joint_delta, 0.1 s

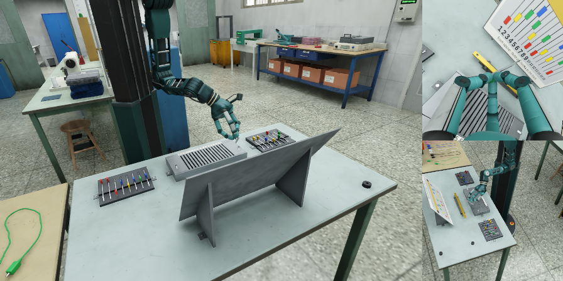R joints 34 -18 116 40 -63 64, 404 -155 960, 54 -46 -70, -56 -82 11, 4, tips 0 -9 152, 9 5 152, -10 6 152. Torso joints 828. Base. Camera 568 -937 1375, -28 83 -48, 96 28 -6

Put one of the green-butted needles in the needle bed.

R502482501506507495496t500505498i499497499m505495497 B500500500
